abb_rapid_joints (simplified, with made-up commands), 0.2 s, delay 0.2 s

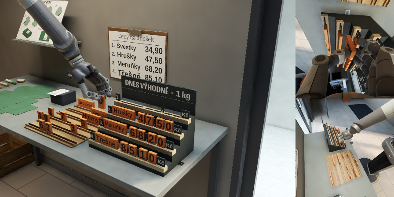R joints -21 30 -40 123 17 12 -50, 580 -191 1069, 32 -32 -89, 92 33 21, 7, tips 0 2 169, 30 39 178, 0 33 179, -30 37 178. Torso joints 902. Camera -56 -1275 1517, 61 71 -34, 76 -65 0
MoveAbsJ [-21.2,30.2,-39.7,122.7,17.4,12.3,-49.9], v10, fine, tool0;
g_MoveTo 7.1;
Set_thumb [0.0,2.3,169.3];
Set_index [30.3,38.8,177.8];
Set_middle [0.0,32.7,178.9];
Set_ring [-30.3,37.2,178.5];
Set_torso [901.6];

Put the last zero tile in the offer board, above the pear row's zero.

MoveAbsJ [-4.4,33.3,-31.3,110.2,17.7,17.5,-60.4], v400, fine, tool0;
g_MoveTo 0.0;
Set_thumb [0.0,4.0,168.5];
Set_index [30.3,38.3,178.4];
Set_middle [0.0,28.7,178.0];
Set_ring [-30.3,36.9,178.4];
